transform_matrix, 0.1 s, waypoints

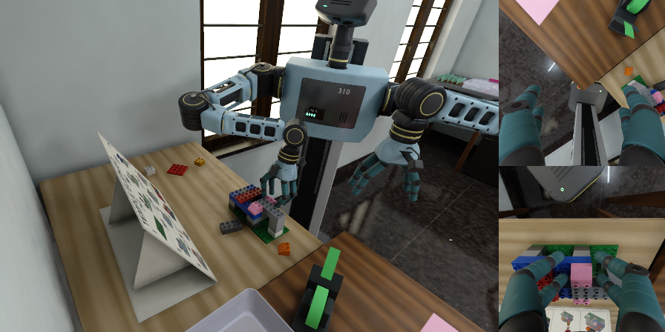R 335 -103 79, 13 -11 -98, 59 81 -1, 41, tips 19 -32 131, 19 26 131, -19 29 131, -19 -29 131. L 431 151 252, -1 0 -100, 19 -98 0, 112, tips 19 66 131, 19 -66 131, -19 -66 131, -19 66 131. Base. Camera 1038 -43 624, -83 -18 -53, -26 96 8
right matrix: -0.798 0.588 0.134 0.335 0.577 0.809 -0.111 -0.103 -0.173 -0.011 -0.985 0.079; gripper: 0.041; thumb: 0.019 -0.032 0.131; index: 0.019 0.026 0.131; middle: -0.019 0.029 0.131; ring: -0.019 -0.029 0.131
left matrix: 0.982 0.191 -0.005 0.431 0.191 -0.982 0.001 0.151 -0.005 -0.002 -1.000 0.252; gripper: 0.112; thumb: 0.019 0.066 0.131; index: 0.019 -0.066 0.131; middle: -0.019 -0.066 0.131; ring: -0.019 0.066 0.131
base: 0.000 0.000 0.000

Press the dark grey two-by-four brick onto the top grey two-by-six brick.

right matrix: -0.607 0.789 0.090 0.343 0.778 0.614 -0.133 -0.112 -0.160 -0.010 -0.987 0.118; gripper: 0.045; thumb: 0.019 -0.031 0.131; index: 0.019 0.030 0.131; middle: -0.019 0.030 0.131; ring: -0.019 -0.031 0.131
left matrix: 0.982 0.191 -0.006 0.431 0.191 -0.982 0.001 0.151 -0.005 -0.002 -1.000 0.251
